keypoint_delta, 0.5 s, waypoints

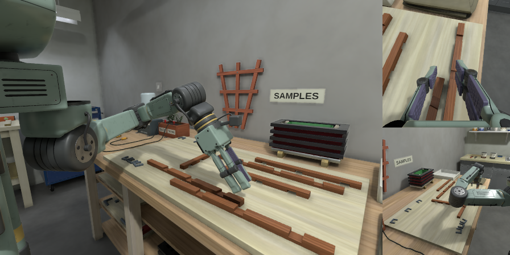R 118 213 424, 51 80 -32, -53 0 -85, 37. Base. Camera 311, 0 19 98, 100 2 0

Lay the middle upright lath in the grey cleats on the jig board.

R516511473494499474479498485 B500500500
